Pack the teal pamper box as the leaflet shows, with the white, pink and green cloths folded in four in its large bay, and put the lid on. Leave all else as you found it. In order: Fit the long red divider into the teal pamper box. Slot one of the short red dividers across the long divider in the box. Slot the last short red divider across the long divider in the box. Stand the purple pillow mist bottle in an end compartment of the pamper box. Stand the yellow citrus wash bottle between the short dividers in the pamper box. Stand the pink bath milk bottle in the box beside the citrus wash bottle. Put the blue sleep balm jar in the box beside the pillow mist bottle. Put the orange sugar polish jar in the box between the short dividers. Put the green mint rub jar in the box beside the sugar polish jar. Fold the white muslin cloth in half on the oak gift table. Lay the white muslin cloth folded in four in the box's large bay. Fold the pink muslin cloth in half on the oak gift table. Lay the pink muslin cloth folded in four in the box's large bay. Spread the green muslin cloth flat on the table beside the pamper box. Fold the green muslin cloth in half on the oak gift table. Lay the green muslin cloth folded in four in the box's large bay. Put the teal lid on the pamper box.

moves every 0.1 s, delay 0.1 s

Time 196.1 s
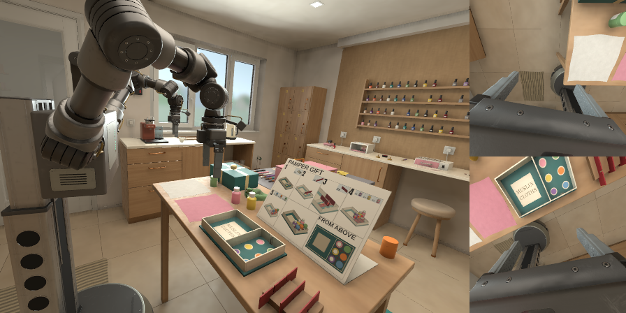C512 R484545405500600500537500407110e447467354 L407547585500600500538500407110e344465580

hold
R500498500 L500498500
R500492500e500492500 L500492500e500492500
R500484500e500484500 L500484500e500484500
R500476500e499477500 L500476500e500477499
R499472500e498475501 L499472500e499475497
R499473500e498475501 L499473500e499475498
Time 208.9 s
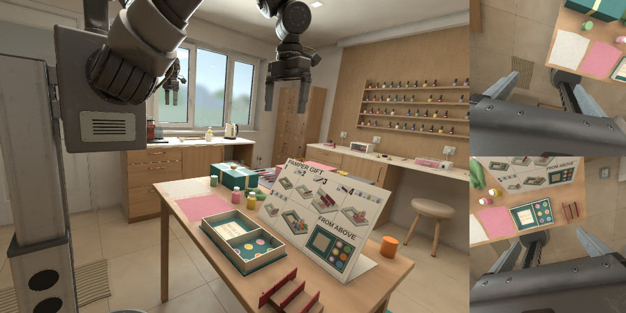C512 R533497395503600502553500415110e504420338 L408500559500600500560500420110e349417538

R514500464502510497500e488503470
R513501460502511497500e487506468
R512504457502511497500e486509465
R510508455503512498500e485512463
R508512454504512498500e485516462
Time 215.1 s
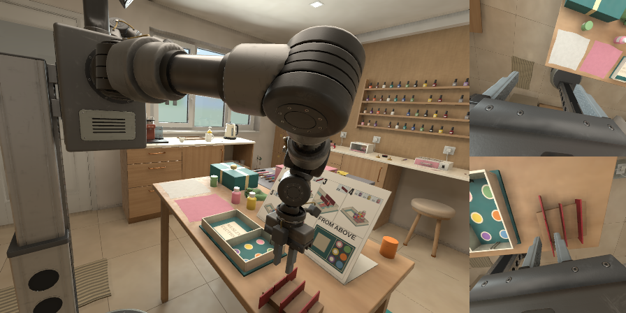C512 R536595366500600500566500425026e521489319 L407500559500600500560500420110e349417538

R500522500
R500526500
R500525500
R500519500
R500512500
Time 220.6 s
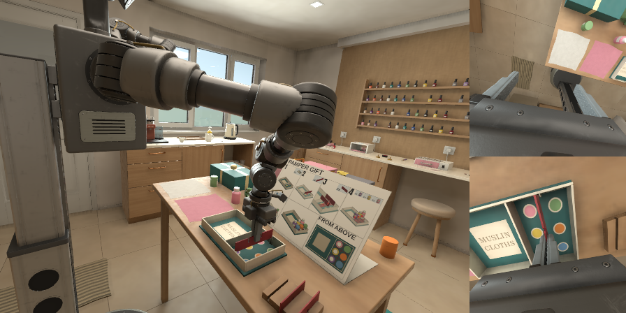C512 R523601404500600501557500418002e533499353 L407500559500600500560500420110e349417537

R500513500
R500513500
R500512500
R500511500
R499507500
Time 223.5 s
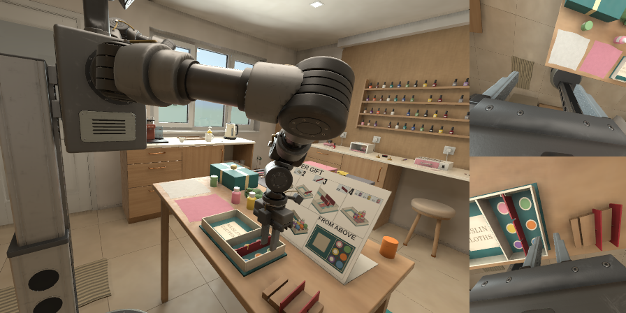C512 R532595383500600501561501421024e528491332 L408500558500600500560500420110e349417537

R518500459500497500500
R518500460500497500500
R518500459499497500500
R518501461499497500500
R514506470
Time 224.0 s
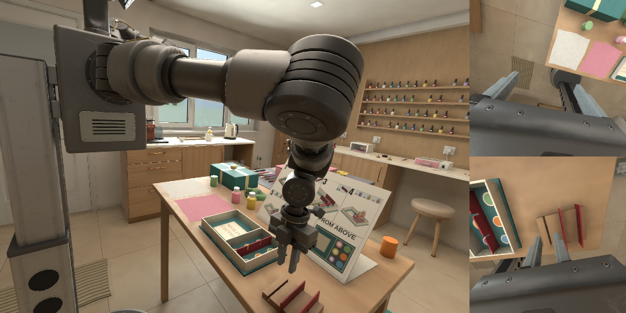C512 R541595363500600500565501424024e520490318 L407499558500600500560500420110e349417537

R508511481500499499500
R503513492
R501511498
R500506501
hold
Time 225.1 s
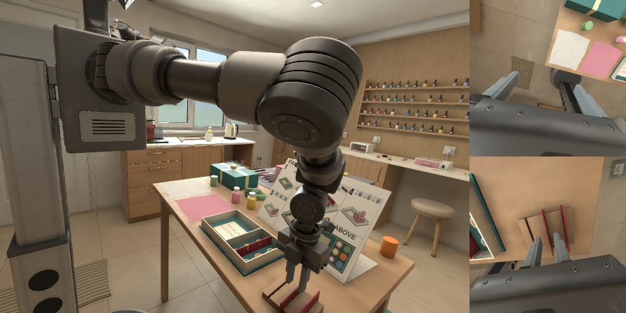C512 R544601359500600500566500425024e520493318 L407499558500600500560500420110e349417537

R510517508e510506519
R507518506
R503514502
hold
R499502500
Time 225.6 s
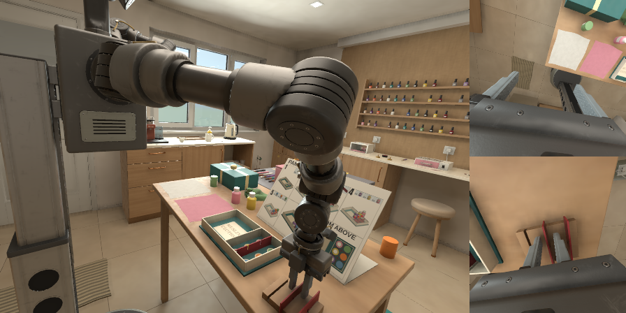C512 R547608361499600500567501425024e523495324 L408500559500600500560500420110e349417537

hold
hold
hold
R500500500500500500492
hold
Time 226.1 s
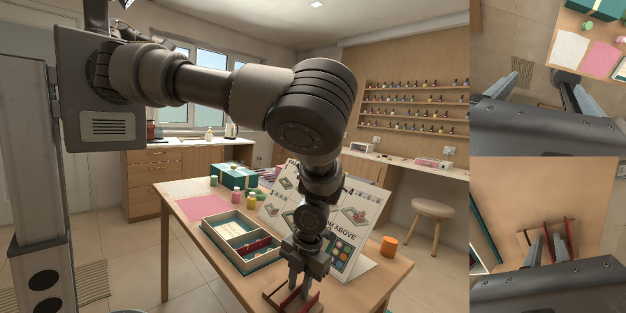C512 R547608361499600500567501425024e523495324 L408500559500600500560500420110e349417537

hold
R500500500500500500493
hold
R500500500500500500497
hold
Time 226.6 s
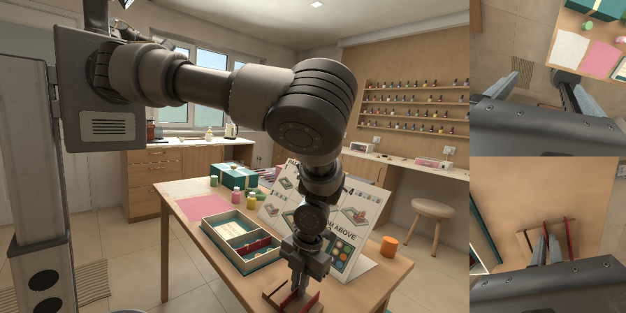C512 R547608361499600500567501425003e523495324 L407500559500600500560500420110e349417537

R500499499500500500497
hold
R500500500
hold
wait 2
R500495500
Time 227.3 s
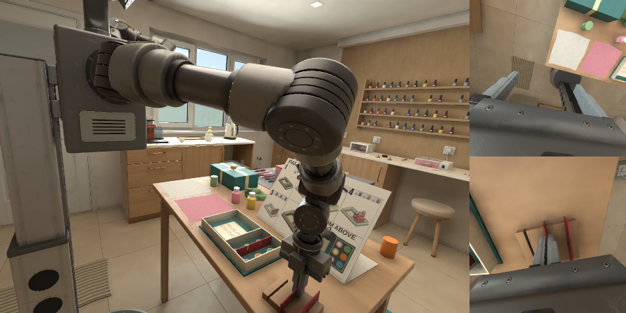C512 R547608361499600500567501425002e523495324 L407500559500600500560500420110e349417537

R500490500
R500481500
R500474501
R498471504500497500500
R497474508500494500500
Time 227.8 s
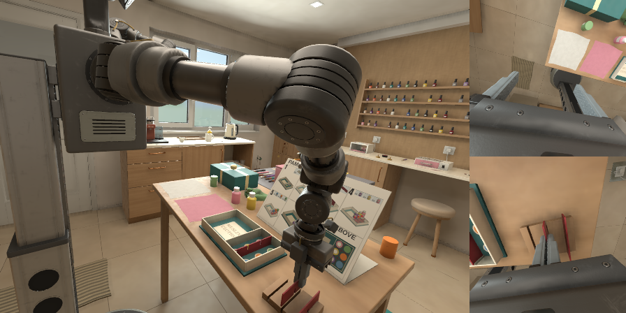C512 R547598362500600501568501426002e522491320 L407500558500600500560500420110e349417537

R494483514499489500500
R493492518499485500500
R491498521500483500500
R491500522500482501500
R490500522500482501500e509498518
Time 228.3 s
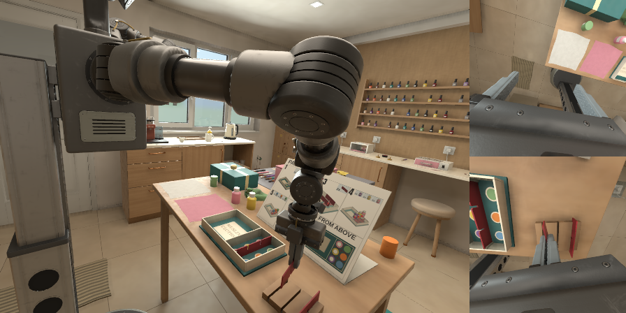C512 R543594370500600500584500445002e524490324 L408500559500600500560500420110e349417537

R491499521500482500500e509497519
R491499521500482500500
R491499522500482500500
R491500522500483500500
R490500522501483500500
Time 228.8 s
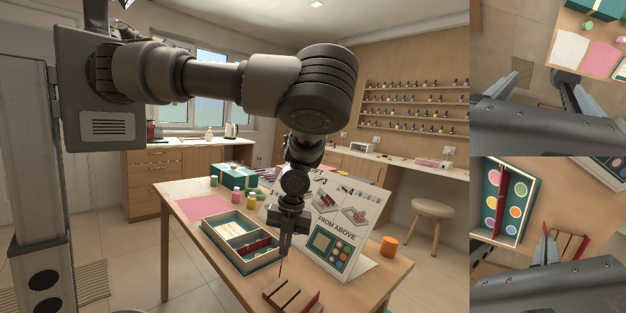C512 R539593381500600500596500473002e528489333 L407500559500600500560500420110e349417537

R491500521500483500500
R491499521500482500500
R491499522500482500500
R490499522500482500500
R491499522500482500500
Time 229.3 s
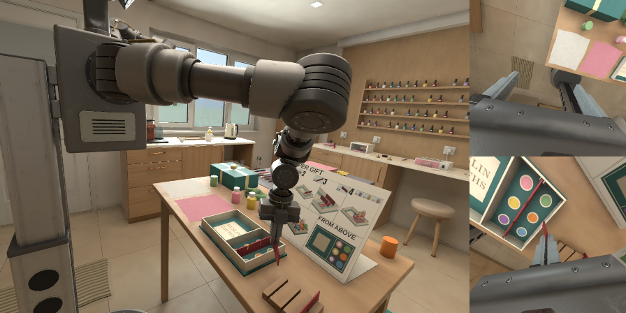C512 R534593392500600500600500503002e531490342 L407500559500600500560500420110e349417537

R491499521500483500500e505498521
R491499521500483500500e505496523
R491500521500482500500
R491500522500482500500
R491499522500482500500
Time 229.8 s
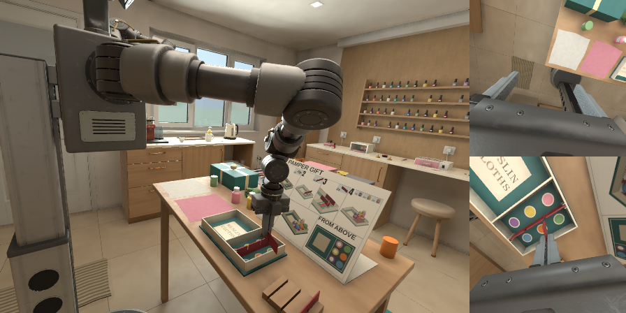C512 R530593403500600499594500533002e534489353 L407500559500600500560500420110e349417537

R491499522500483500500
R491500520501483500500
R493505516501487500500
R495510510500491500500
R498512505
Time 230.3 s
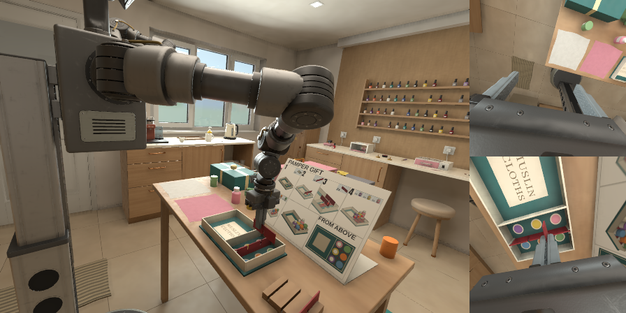C512 R527595412500600500583500556002e534491362 L407500559500600500560500420110e349417537

R500511501
R500507500
hold
hold
hold
R499501500501499500500
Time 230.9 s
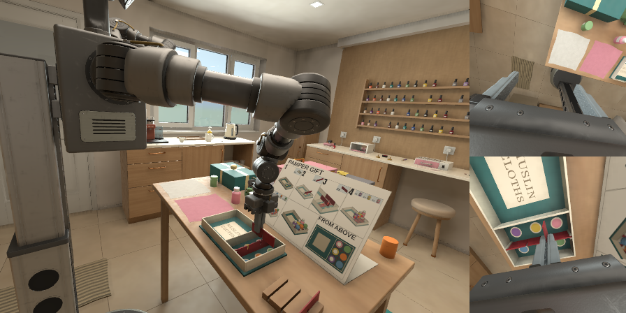C512 R526598412500600499583500556002e534493363 L407500559500600500560500420110e349417537

R498503500
R498505500
R499506500
R499506500
R500506500
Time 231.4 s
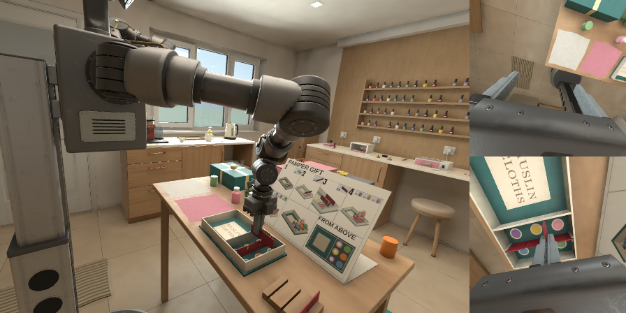C512 R526600412500600500582500557002e534494363 L407500559500600500560500420110e349417537

hold
hold
hold
R499504500
R499509500
R500513500
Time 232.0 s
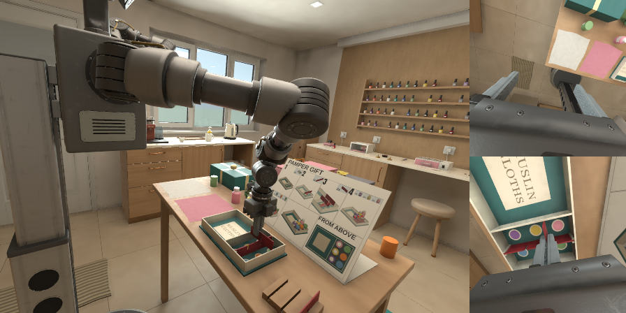C512 R526602412500600500582500557002e534496364 L407500559500600500560500420110e349417537

R500514500
R500513500e499507505
R500512500e499506505
hold
hold
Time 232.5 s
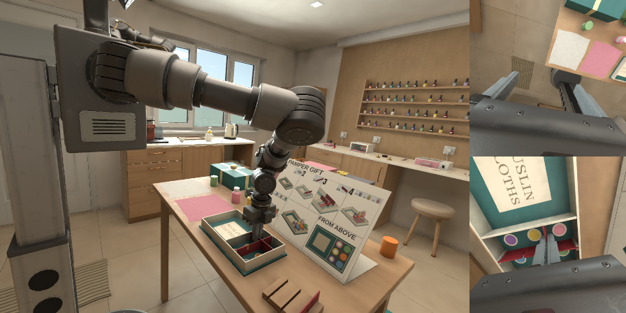C512 R526608412500600500582500557002e534499366 L407499559500600500560500420110e349417537

hold
hold
R499501500500500500522
R499500500
hold
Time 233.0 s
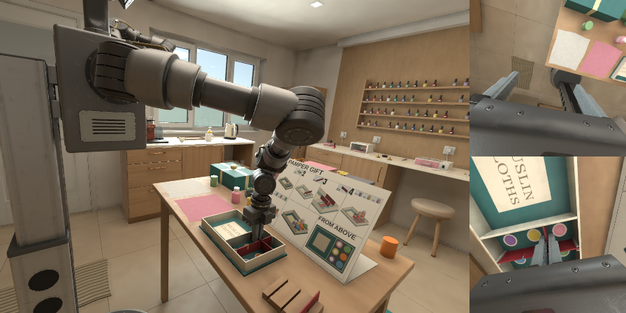C512 R526608412500600500582500557020e534499366 L407500559500600500560500420110e349417537

R500499500
hold
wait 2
R500496500
R500492500
R500486500
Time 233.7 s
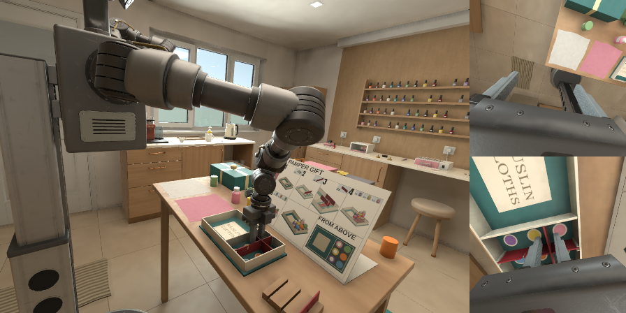C512 R526607412500600500582500557024e534498365 L407500559500600500560500420110e349417537

R501480499
R501474498
R502472496500501501500
R505477491500506501500
R508485484500512500500
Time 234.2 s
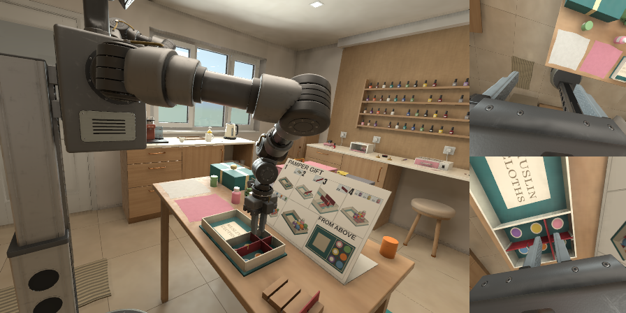C512 R526596411500600501583500556024e534491360 L407500559500600500560500420110e349417537

R510494479500516500500e499492478
R512498476499517500500
R512500475499518500500
R512499475500518500500
R512500475500518500500
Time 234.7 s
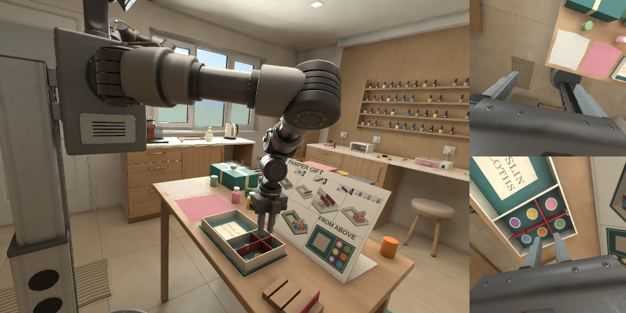C512 R532593400500600500595500531024e533489349 L408499559500600500560500420110e349418537

R512501475500518500500
R512501475500518500500
R512500475500517500500
R512500476500517500500
R512500476500518500500
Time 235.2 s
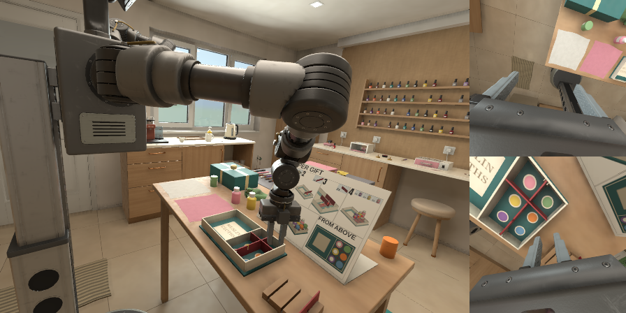C512 R537593388500600500600500501024e530490337 L407500559500600500560500420110e349418537

R512500475500518500500e494496483
R513499475500518500500e494495484
R513500475500518500500e493499483
R512501476500517500500
R512500475499517500500
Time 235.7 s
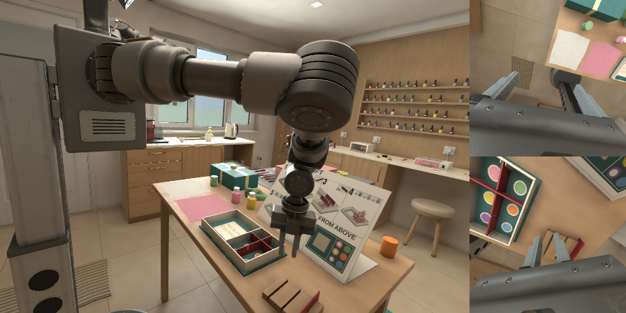C512 R543593376500600500596500470024e526489328 L407500559500600500560500420110e349417538

R512500475500518500500
R511500475500518500500
R512500475500518500500
R512499476500517500500
R512500476500517500500
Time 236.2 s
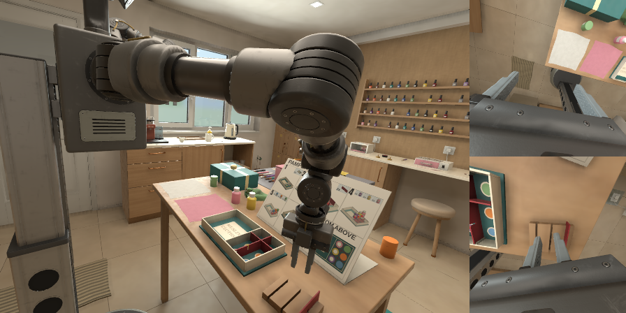C512 R549593363500600500582500443024e522489320 L407500558500600500560500420110e349417538

R511504478500517500500
R510509480499516500500
R506518487499510500500
R503525493
R501527498
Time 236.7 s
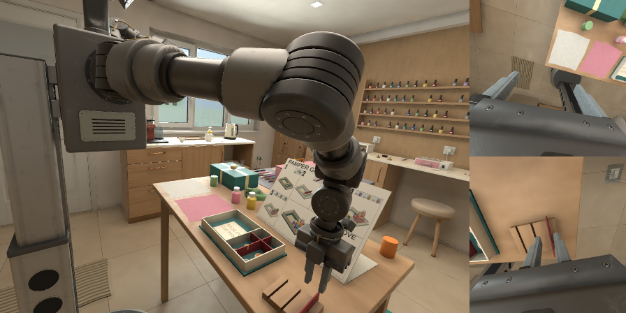C512 R554598354499600500566500425024e521492319 L407499558500600500560500420110e349417537

R500523500e504508509
R500517500e503505507
R500511500e502503505
hold
hold
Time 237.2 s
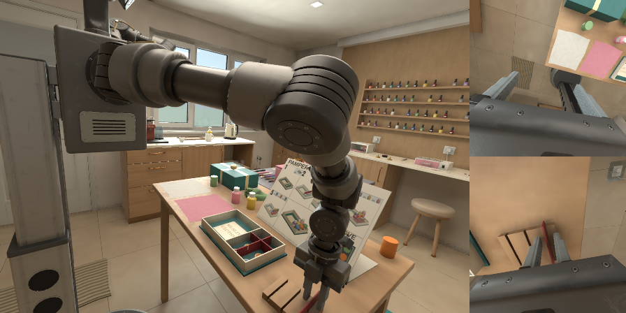C512 R554607354499600500567500425024e523495322 L408499559500600500560500420110e349417537

hold
hold
R500500500500500500492
hold
hold
R499500500500500500493
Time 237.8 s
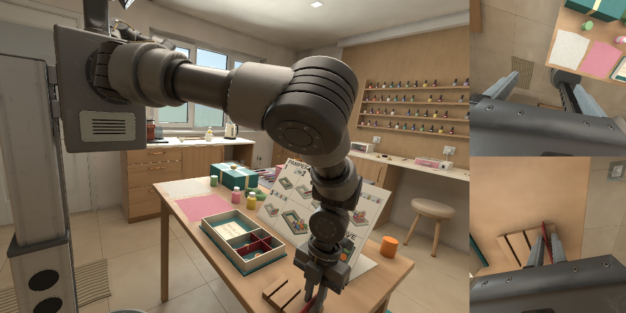C512 R554608354500600500567500425016e523495322 L407500559500600500560500420110e349417537

hold
R500500500500500500497
hold
R500500500500500500497
hold
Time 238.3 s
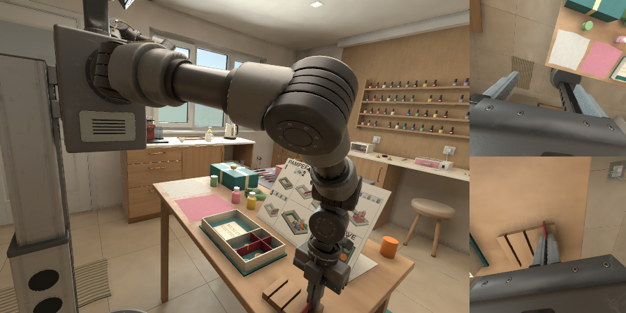C512 R554608354500600500567500425002e523495322 L407500559500600500560500420110e349417537

hold
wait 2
R500496500
R500490500
R500481500
R499474500
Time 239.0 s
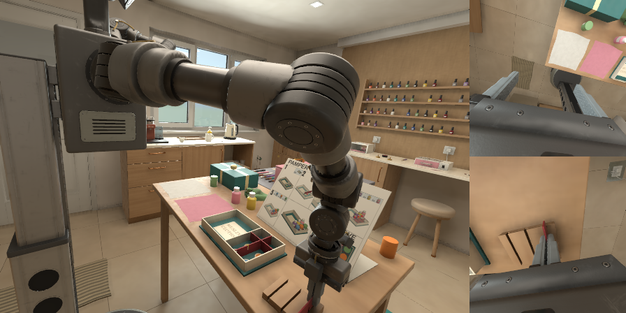C512 R554604354500600500567500425002e522493321 L408500559500600500560500420110e349417537

R496471503500497500500
R493473508500494500500
R489483514500489500500
R486492519500485500500
R484498521500482500500
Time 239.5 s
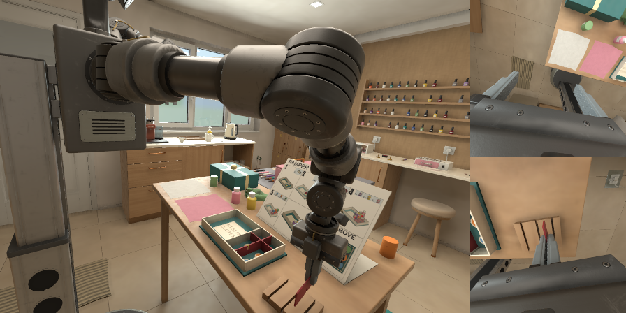C512 R550594358500600500576500435002e521489318 L407500558500600500560500420110e349417537

R483499522500482500500
R482500522500482501500
R482500522500482501500e507497512
R483500521500482500500
R484499522501482500500
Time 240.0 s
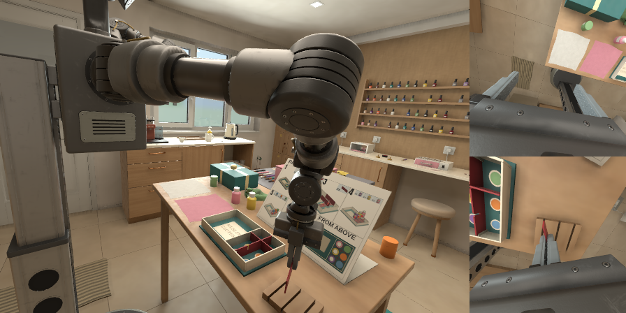C512 R541594369500600500592500462002e524489323 L407500558500600500560500420110e349417537

R483499522500483500500
R483499522500482500500
R483499521500482500500
R483499521500482500500
R483499521500483500500
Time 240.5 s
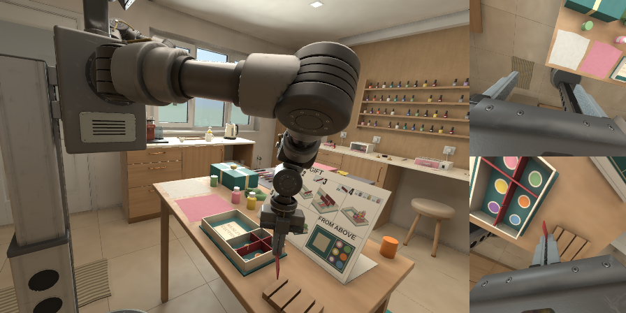C512 R533593380500600500600500492002e527489330 L407500559500600500560500420110e349417537

R483499522500483500500
R483500522500482501500e508498521
R483500522500482501500
R483499522501482500500
R482499521500482500500
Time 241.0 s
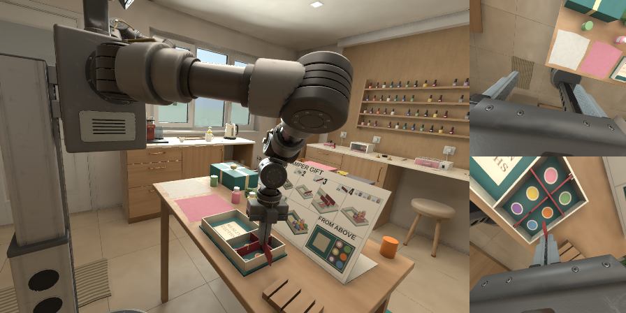C512 R525593391500600500598500522002e531490341 L407500559500600500560500420110e349417537

R482499521500482500500
R483499521500482500500
R483499521501483500500
R484500521501483500500
R488506516500487500500
